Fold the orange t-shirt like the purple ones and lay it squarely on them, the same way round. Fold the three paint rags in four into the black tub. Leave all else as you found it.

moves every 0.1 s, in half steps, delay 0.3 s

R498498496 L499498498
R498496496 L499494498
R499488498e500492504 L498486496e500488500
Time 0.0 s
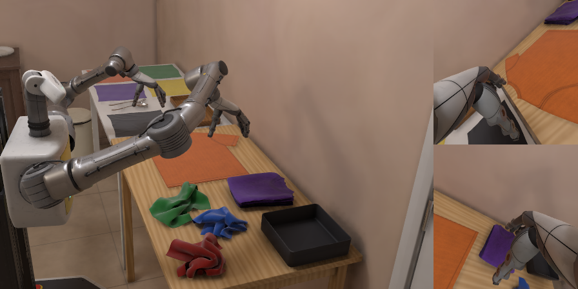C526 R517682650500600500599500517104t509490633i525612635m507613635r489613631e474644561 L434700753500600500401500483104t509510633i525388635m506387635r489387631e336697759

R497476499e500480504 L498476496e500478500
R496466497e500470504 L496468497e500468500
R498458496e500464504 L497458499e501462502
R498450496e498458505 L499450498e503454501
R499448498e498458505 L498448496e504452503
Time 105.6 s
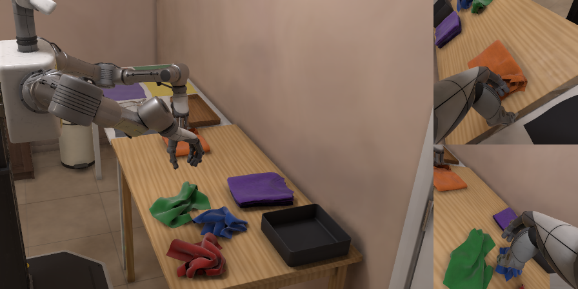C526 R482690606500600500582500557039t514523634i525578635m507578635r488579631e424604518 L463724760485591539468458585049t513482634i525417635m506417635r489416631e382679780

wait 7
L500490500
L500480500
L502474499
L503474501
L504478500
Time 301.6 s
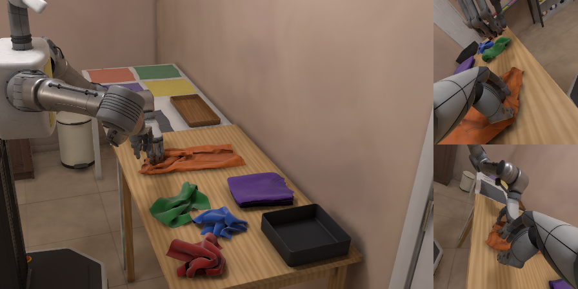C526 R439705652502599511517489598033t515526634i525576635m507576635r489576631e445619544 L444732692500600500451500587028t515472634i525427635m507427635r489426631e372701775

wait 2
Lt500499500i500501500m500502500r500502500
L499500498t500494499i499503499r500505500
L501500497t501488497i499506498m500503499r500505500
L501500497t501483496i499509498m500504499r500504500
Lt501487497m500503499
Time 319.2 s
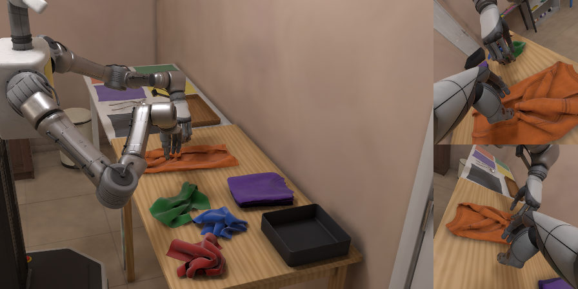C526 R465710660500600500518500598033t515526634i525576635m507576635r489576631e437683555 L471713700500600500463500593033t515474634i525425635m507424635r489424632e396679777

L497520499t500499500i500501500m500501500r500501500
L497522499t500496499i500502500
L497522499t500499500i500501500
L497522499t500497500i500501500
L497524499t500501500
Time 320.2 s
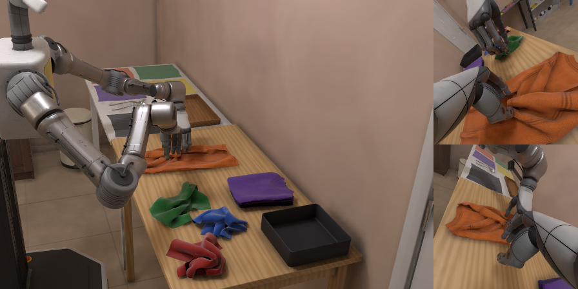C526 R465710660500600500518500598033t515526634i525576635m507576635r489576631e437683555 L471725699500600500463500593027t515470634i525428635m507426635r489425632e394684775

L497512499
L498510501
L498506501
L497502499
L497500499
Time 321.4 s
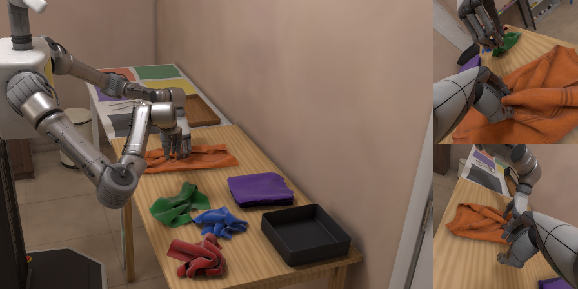C526 R465710660500600500518500598033t515526634i525576635m507576635r489576631e437683555 L471731699500600500463500593027t515471634i525427635m507427635r489427632e393687773

L497498504t500493498i500505499m500503499r500502500
Lt499496499i500504500m500503500r500503500
L496498502t499496499
L496498502t499496499i500504499m500502500r500502500
L497498504t499495499i500505499m500503500r500503500
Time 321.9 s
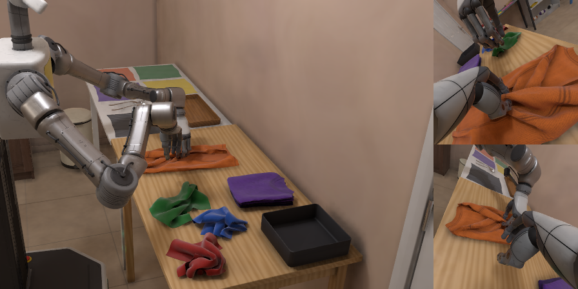C526 R465710660500600500518500598033t515526634i525576635m507576635r489576631e437683555 L471730700500600500463500593004t518455630i524436633m507432634r489433632e392687774

Lt499495499
L496500502t499494498m500503499
L496498502t500493498i499506498m500503499r500502500
L497498504t500493497
Lt500493497
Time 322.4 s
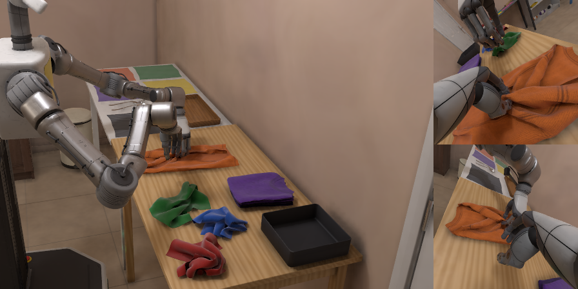C526 R465710660500600500518500598033t515526634i525576635m507576635r489576631e437683555 L471730701500600500463500593001t518454631i525438634m507436634r489437632e392687774

L496498502t500493497i499507498r500501499
Lt500493498
Lt500493498m500503499
Lt500492498
Lt500492497r500501500
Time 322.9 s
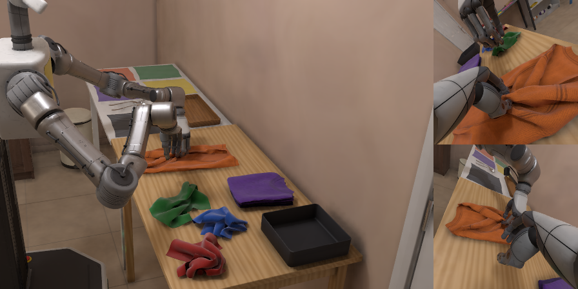C526 R465710660500600500518500598033t515526634i525576635m507576635r489576631e437683555 L470731701500600500463500593001t518454631i524438634m507437634r489439631e391687775

Lt500491497i499508498m499504499
Lt500491497
Lt500491497i499508497
L496494502t500490496i499509497m500504499r500501500
L496490505497500499500t500490496
L494484506496502497500t500490496
L491482509495502498500t500490496r500501500
L491478509495502498500t500490496
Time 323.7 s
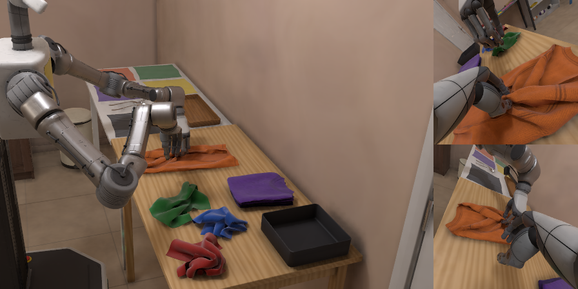C526 R465710660500600500518500598033t515526634i525576635m507576635r489576631e437683555 L470730702500600500463500593000t518454632i525438635m506438635r489441631e391687775

L491476509495502498500t500490496
L490476510495502498500t500490496
L490476510495502498500t500490496
L491478509495502498500t500490496
L492482507495502498500t500490496
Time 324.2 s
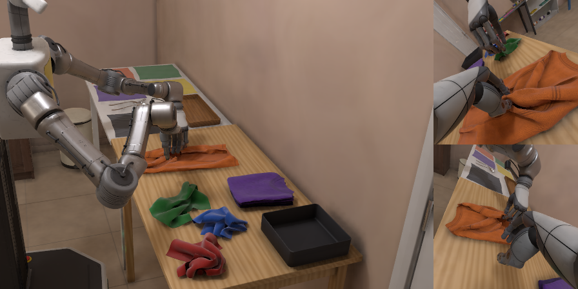C526 R465710660500600500518500598033t515526634i525576635m507576635r489576631e437683555 L468725704502600495465506593000t518455632i525438635m506438635r489442631e389685778

L494486506t500490496
L496490505497500499500t500490496
L496494502t500490496
Lt500490496
Lt500490496
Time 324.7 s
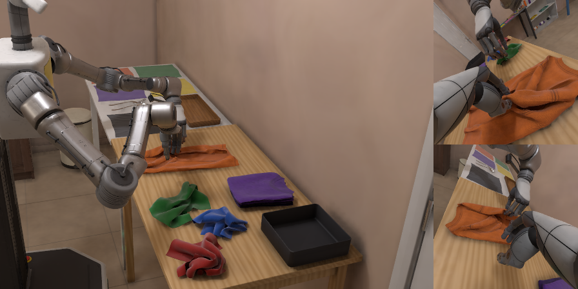C526 R465710660500600500518500598033t515526634i525576635m507576635r489576631e437683555 L467720706503600491466510594000t518455632i525438635m506438635r489442631e386684782

Lt500490496
Lt500490496
R498498501500498500500 L498498501t500490496
R497498504500496500500 L495496503t500490496
R496500509500494500500 L492494507497500499500t500490496
R495504516503492501500 L490494507495500498500t500490496
R494504519503490501500 L488492511494500497500t500490496
R494504522502486499500 L485492515494500497500t500490496
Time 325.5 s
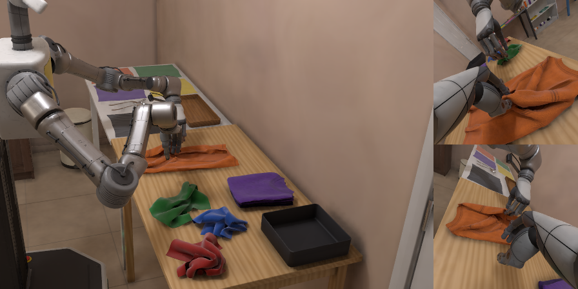C526 R465710661500600500517500599033t515526634i525576635m507576635r489576631e437683555 L466720706504599490466510593000t518455632i525438635m506438635r489442631e386683782

R493504524504484500500i500499500m500499500r500499500 L484492516492500498500t500490496
R492506527504484500500 L483490514492502498500t500490496
R493508529503482501500t500501500 L482490517492500498500t500490496
R492508532504482500500 L482490517490500499500t500490496
R492508532504482500500 L482490517489500497500t500490496
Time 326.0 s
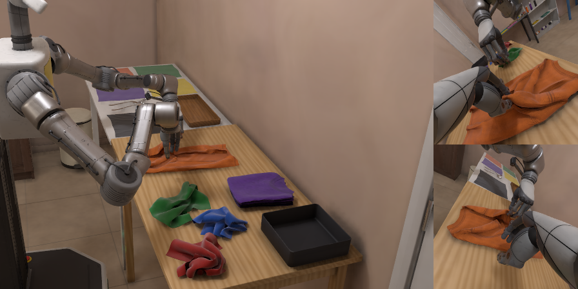C526 R464711666500600502506498600033t515526634i525575635m507575635r489576631e439683559 L463718709506599484466517593000t518454632i525438635m506438635r489442631e380684785

R491508530504482500500 L480490518491500496500t500490496
R491506530504482500500 L480490518491500496500t500490496
R493506529504482500500i500499500 L482490517492500498500t500490496
R495506528504482500500 L484492516492500498500t500490496
R494506526503484501500 L484492513492500498500t500490496
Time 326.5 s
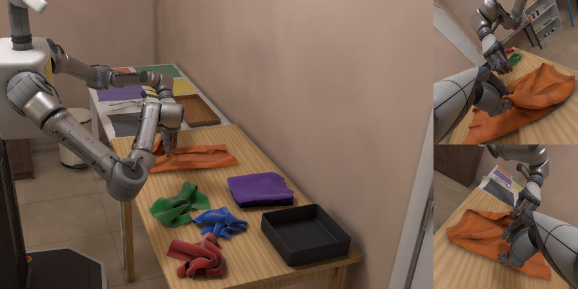C526 R462714675499600506489494599032t515527634i525575635m507575635r489575631e442684566 L459715714509597476467526591000t518454632i525438635m506438635r489442631e372684790

R492506523503486501500r500499500 L484492513492502498500t500490496
R493506520504488500500m500499500 L486492512492502498500t500490496
R495504516504490500500 L489494508495500498500t500490496
R497502511502492499500 L491494505497500499500t500490496
R498500508500494500500 L493494504497500499500t500490496
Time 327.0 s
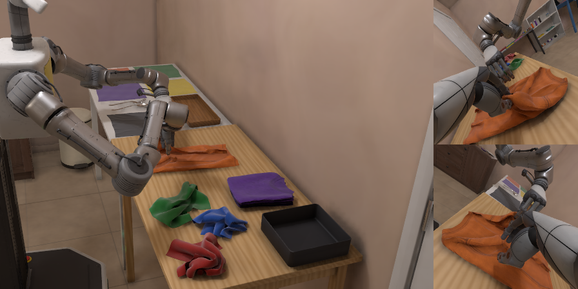C526 R460716683497600508473491596031t515527634i525574635m507575635r489575631e445684573 L455713718512594468468534589000t518454632i525438635m506438635r489442631e365684792

Lt500490496
Lt500490496
Lt500490496
Lt500490496
Lt500490496
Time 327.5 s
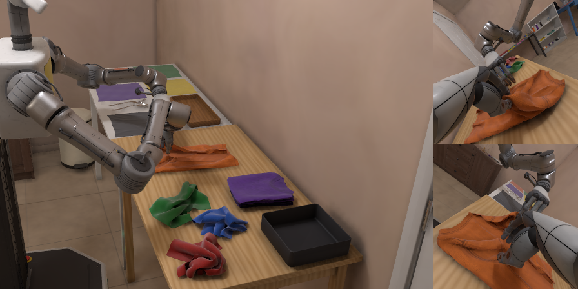C526 R460717686496599509466490594031t515527634i525574635m507574635r489574631e446684577 L453712720513593465469538587000t518454632i525438635m506438635r489442631e361684793

R505494493500504500500 L496498497501500502500t500490496
R515490485500508500500 L495496496503500501500t500490496
R523488479500510500500 L496494493505500502500t500490496
R527486474499514498500m500501500r500501500 L495496491505500502500t500490496
R532482471499518498500 L495496491508500502500t500490496
R535480472500518500500i500501500 L497494490508500502500t500490496
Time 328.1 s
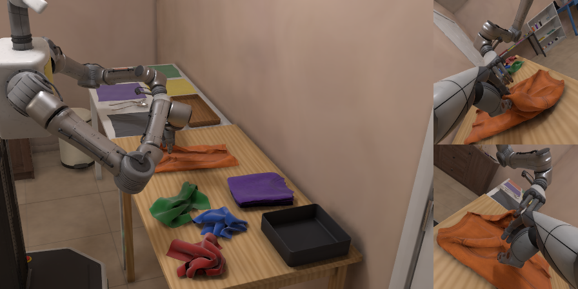C526 R462716684497599510470490595031t515527634i525574635m507574635r489574631e446683575 L453712719512593466469536588000t518454632i525438635m506438635r489442631e362684794

R539480472500520500500 L496496489508500502500t500490496
R541482471497522499500t500499500 L497498486509500504500t500490496
R544482472497522499500 L497498481511500503500t500490496
R543482474499522498500i500501500m500501500r500501500 L497496477511498503500t500490496
R541484480499522498500 L496498475512498505500t500490496
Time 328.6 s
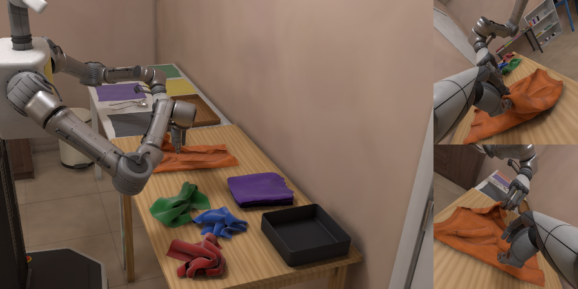C526 R472711677498600509487490599032t515527634i525575635m507575635r489575631e445681569 L452712717509596473467529590000t518454632i525438635m506438635r489442631e364682794

R541486482497522499500 L496498472514498504500t500490496
R540490490497520499500 L498500471515498506500t500490496
R537494496497520499500 L500500470515498506500t500490496
R533496502500520500500 L500498470514500504500t500490496
R532498505500518500500t500499500m500501500 L500498470514500504500t500490496
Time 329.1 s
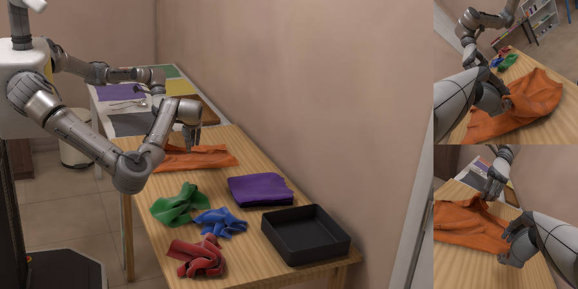C526 R484707671500600507508493599033t515526634i525576635m507576635r489576631e446678566 L451712712506599484465517592000t518454632i525438635m506438635r489442631e370681792

R533500510497520499500 L500500470515498506500t500490496
R534502513497522499500i500501500r500501500 L501500472515498506500t500489496
R537502514497522499500 L503500476514498504500t500489496
R537502514497522499500 L504504477514498504500t500489496
R536502517499522498500 L504508475515498506500t500489496m500504498
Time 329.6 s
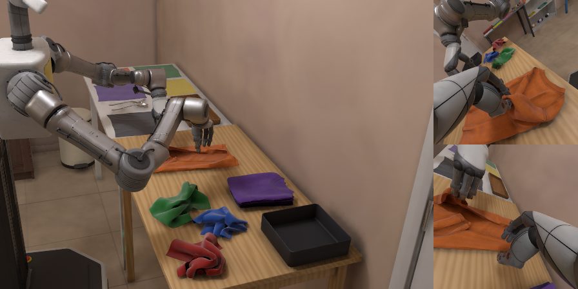C526 R494707673501600505526495596034t514525634i525576635m507576635r489576631e447678570 L452712704500600498463502593000t518455632i525438635m506438635r489442631e380680788

R537502518499524498500 L506510474516496505500t500489496
R538504520498524501500 L505512472516496505500t500489496
R538504520498522501500t500499500m500501500 L505514472515498508500t500489496
R536504519499522498500 L506516474515498508500t500489496
R534504520499522498500 L506518474516498505500t501489496
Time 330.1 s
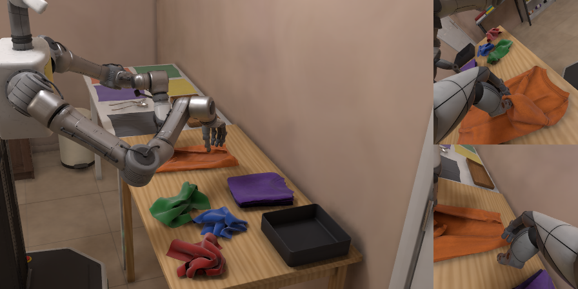C526 R505709677501600503546497588035t514525634i525577635m507576635r489577631e450678578 L453715698495599512461487591000t518455632i525438635m506438635r489442631e391679781

R531504519497520499500 L507520476516498505500t501489496r500501500
R528504519497520499500i500501500r500501500 L505518477515498506500t501489496
R527504517499518498500 L505518479513498507500t501489496
R525504516499516498500 L506516481512496505500t501489496i499509497
R519502515497514499500 L504514482511498503500t501489496
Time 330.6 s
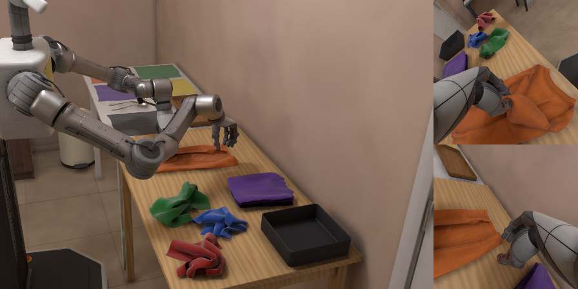C526 R515710683500600501563499578036t514525634i525577635m507577635r489577631e452678589 L455720692488596526461471587000t518455632i525438635m506438635r489443631e401679772

R516502512497512499500 L503514485510498501500t501489496
R511502512500508500500 L502510487505498502500t501489496m500504499
R507500510500506500500 L501506493504500503500t501489496i498509497
L500502496503500501500t501488496
R498498501 Lt501488495m500505498
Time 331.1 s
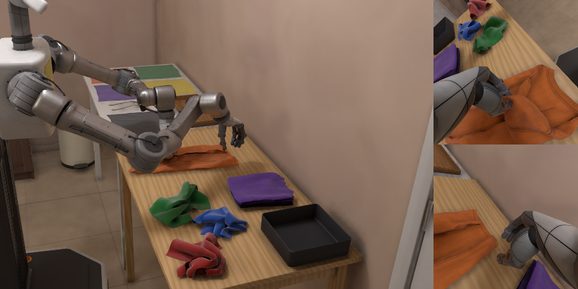C526 R522712687499600500573501568037t514525634i525577635m507577635r489578631e453677598 L457724688483592535460461583000t518455633i525439635m506438635r489443631e408679764

Lt501488495i498510496r500501500
Lt501488495
Lt501488495
Lt501488495
Lt501488495
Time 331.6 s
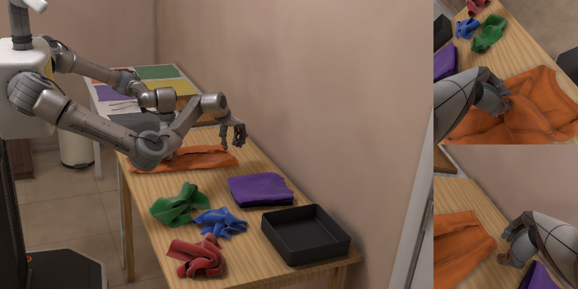C526 R522712687500600500574501567037t514525634i525577635m507577635r489578631e453677600 L457725687482591537460459582000t518455633i525439635m507439635r489444631e409679762

Lt501487495
Lt501487495
L497500499t501487495
L498504496t501488495
L497508495t501488495
L496508493497500499500t501487495
L496508493496500497500t501487495
L496506493496500497500t501487495
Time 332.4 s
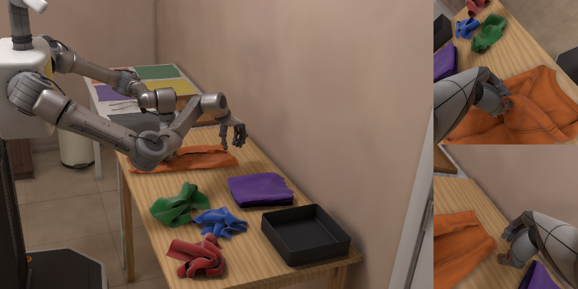C526 R522712688500600500574501567037t514525634i525577635m507577635r489578631e453677600 L457726687482591537460459582000t518455633i525439635m507439635r489444631e409679762

L498502492494500497500t501488496
L499500494490500494500t501488496i499509497
L498498496487500493500t500491497i499508498m500503499r500499501
L498498496483500493500t500497499i499505498m500502499r500497501
L498498496481500490500t499506501i500498500m500497500r500492500
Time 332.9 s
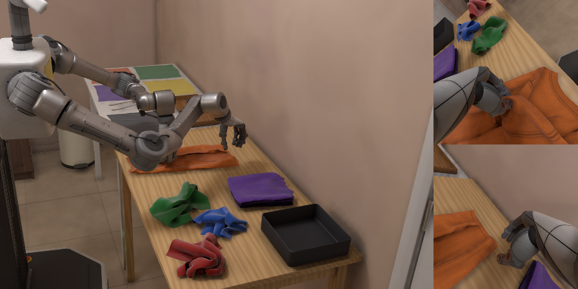C526 R522712687500600500574501567037t514525634i525577635m507577635r489578631e453677600 L457728685484593532459464584000t518455633i525439635m507439635r489444631e407682762

L498500496478500489500t499508501i500496500r500494500
L497498499481500490500t499508501m500496500r500494500
L497500499485500492500
L500496500485500494500t499503500i500498500m500497500r500496500
L501488502488498495500i500497500
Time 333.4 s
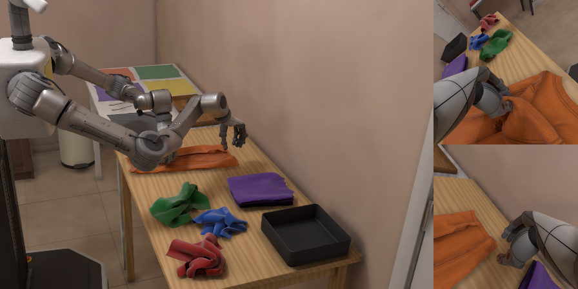C526 R522712688500600500574500567037t514525634i525577635m507577635r489578631e453677600 L457728683492598516457482589009t517461634i525436636m507436635r489437631e400686766

L502478504491496496500t500503500i500497500m500497500r500497500
L504470503493494495500i500497500r500498500
L506466503493494495500t499503500i500497500m500497500r500497500
L508464507494492497500
L511468508495490498500t499503500i500497500m500497500r500497500
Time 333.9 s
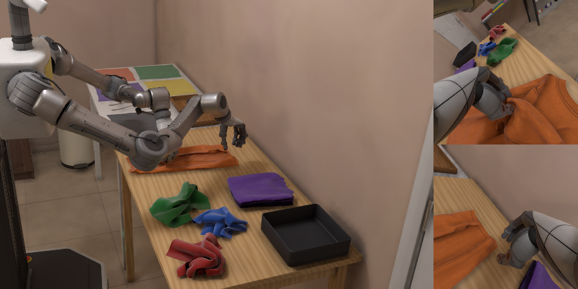C526 R522712688500600500574501567037t514525634i525577635m507577635r489578631e453677600 L458725684497600505455494589018t516466634i525432636m507432635r489432631e395689770

L511476508496490497500t500501500i500499500m500499500r500499500
L513486507499490498500t499503500i500497500m500497500r500497500
L515494508500490500500t500501500i500500499m500500501r500499500
L520500512500488500500t499504500i500497500m500497500r500497500
R500498500 L525500516500486500500t500501500i500499500m500499500r499500500
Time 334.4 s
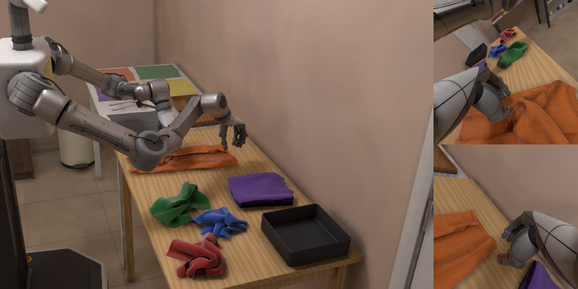C526 R522712688500600500574501567037t514525634i525577635m507577635r489578631e453677600 L461717685500600500447500585025t515470634i525429636m507429635r489428632e394688772

R499500503500502500500 L529500520500484500500t500503500i500497500m500497500r500497500
R499502503 L535502522503482501500t500501500i500499500m500499500r500499500
R499504503500502500500t500499500 L537502526503482501500t500502500i500498500m500498500r500498500
R500506504500502500500 L540502528502480499500t500501500i500499500m500499500
R499506507498502501500 L544502531500478500500t500502500i500499500m500498500r500498500
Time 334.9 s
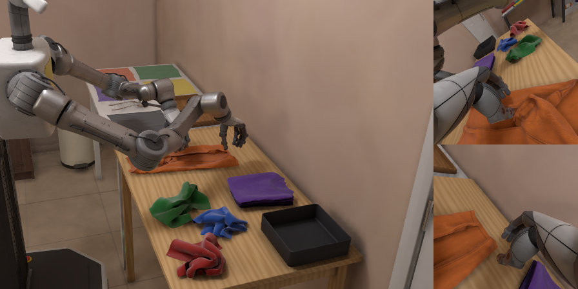C526 R523712688500600500575501566037t514525634i525577635m507577635r489578631e453677600 L468718690499600500437500577031t515473634i525425635m507426635r489425632e394688771

R499506507498504501500 L545502532501478502500t500501500m500499500r500499500
R500506509 L548502533503478501500t500501500i500499500m500499500r500499500
R500508509498504501500 L549504532502476499500
R500508509i500501500m500501500r500501500 L549504532502476499500t500501500i500499500m500499500r500499500
R502510508498504501500 L550502537502476499500
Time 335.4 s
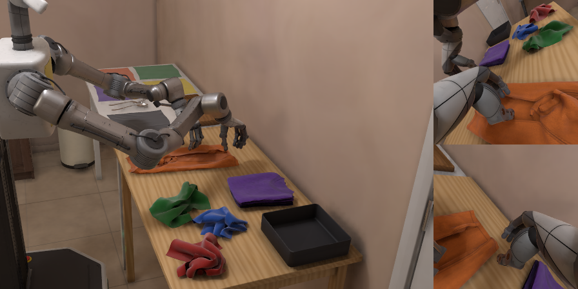C526 R523715690499600499576502564037t514524634i525577635m507577635r489578631e453677603 L481719698497600501423497564035t514475634i525424635m507424635r488423632e397687770

R500510509499504503500 L550502537503476501500t500501500i500499500
R501510511 L549504535503476501500
R501508511500504500500 L548504533502476499500t500501500m500499500r500499500
R500508509498504501500 L548502533502478499500
R499508510498504501500t500499500 L544502531501480502500i500499500
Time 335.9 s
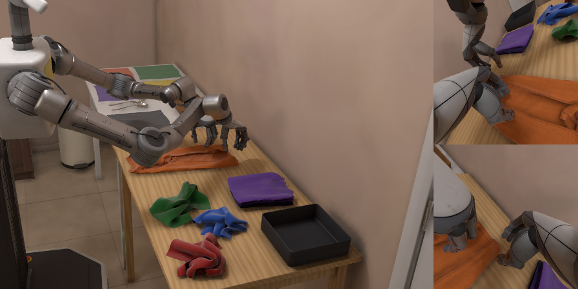C526 R524718693497600498578504562038t514524634i525578635m507578636r489579631e453677607 L495720708495600501411495545037t514476634i525423635m507423635r488422632e401685766

R500508509 L541502530503480501500
R502508508500502500500 L539502529502482499500
R501508506498502501500 L536502524502484499500t500501500
R498506505498504501500 L532502521502484499500
R500504504 L527502520502486499500
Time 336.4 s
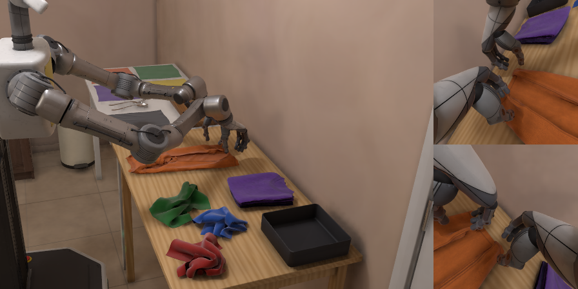C526 R525721696496600497580506559039t514523634i525578635m507578636r489579631e452677612 L507722717494600501404494526038t514476634i525422635m507422635r488421632e407683762

R500502504500502500500 L522500515502490499500
R497500504 L517500511502492499500
R496500502 L508500507
L502498504
hold
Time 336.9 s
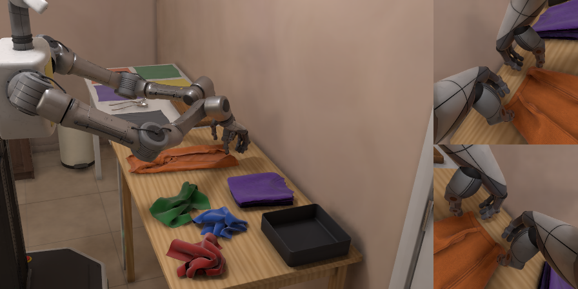C526 R525723697494600496582507557039t514523634i525578635m507578636r489579631e452677615 L516723723493600501401493514039t514477634i525421635m507422635r488421632e411680757

hold
hold
R498500496500498500500 L496502497500502500500
R498504496500494500500 L496504497500506500500
R499508498500492500500 L499508498500508500500
R499510498500490500500 L499510498500508500500
